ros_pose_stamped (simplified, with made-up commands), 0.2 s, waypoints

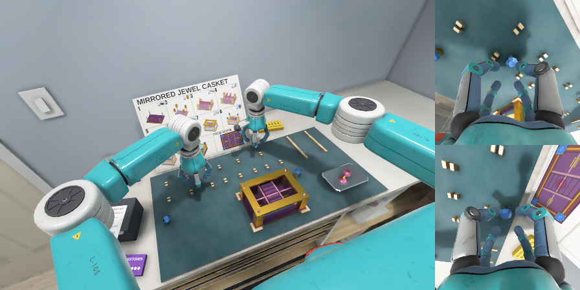R 620 -105 66, 0 0 -100, 87 -50 0, 40, tips 0 -27 123, 27 0 123, 0 26 123, -27 0 123. L 521 165 75, 0 1 -100, 100 -6 0, 40, tips 0 27 123, 26 0 123, 0 -26 123, -26 0 123. Base. Camera 93 191 611, 71 -19 -68, -33 -94 -9
right_pose: {position: {x: 0.6203, y: -0.1052, z: 0.0658}, orientation: {x: 0.866, y: 0.499, z: 0.002, w: 0.001}}
right_gripper: {position: 0.0397}
right_thumb: {thumb_x: 0.0000, thumb_y: -0.0268, thumb_z: 0.1228}
right_index: {index_x: 0.0265, index_y: 0.0000, index_z: 0.1230}
right_middle: {middle_x: 0.0000, middle_y: 0.0263, middle_z: 0.1232}
right_ring: {ring_x: -0.0266, ring_y: 0.0000, ring_z: 0.1228}
left_pose: {position: {x: 0.5207, y: 0.1653, z: 0.0749}, orientation: {x: -0.727, y: -0.687, z: -0.002, w: 0.002}}
left_gripper: {position: 0.0396}
left_thumb: {thumb_x: 0.0000, thumb_y: 0.0268, thumb_z: 0.1232}
left_index: {index_x: 0.0260, index_y: 0.0000, index_z: 0.1228}
left_middle: {middle_x: 0.0000, middle_y: -0.0262, middle_z: 0.1234}
left_ring: {ring_x: -0.0264, ring_y: 0.0000, ring_z: 0.1233}
base: {forward: 0.0000, left: 0.0000, turn_left: 0.000}

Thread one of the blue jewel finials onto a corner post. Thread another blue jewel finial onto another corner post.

right_pose: {position: {x: 0.6201, y: -0.1055, z: 0.0666}, orientation: {x: 0.866, y: 0.501, z: 0.002, w: 0.000}}
right_gripper: {position: 0.0394}
right_thumb: {thumb_x: 0.0000, thumb_y: -0.0269, thumb_z: 0.1228}
right_index: {index_x: 0.0272, index_y: 0.0000, index_z: 0.1230}
right_middle: {middle_x: 0.0000, middle_y: 0.0256, middle_z: 0.1231}
right_ring: {ring_x: -0.0268, ring_y: 0.0000, ring_z: 0.1227}
left_pose: {position: {x: 0.5325, y: 0.1638, z: 0.0670}, orientation: {x: -0.709, y: -0.706, z: -0.004, w: -0.001}}
left_gripper: {position: 0.0399}
left_thumb: {thumb_x: 0.0000, thumb_y: 0.0271, thumb_z: 0.1233}
left_index: {index_x: 0.0263, index_y: 0.0000, index_z: 0.1229}
left_middle: {middle_x: 0.0000, middle_y: -0.0260, middle_z: 0.1231}
left_ring: {ring_x: -0.0265, ring_y: 0.0000, ring_z: 0.1236}
base: {forward: 0.0006, left: 0.0000, turn_left: 0.000}
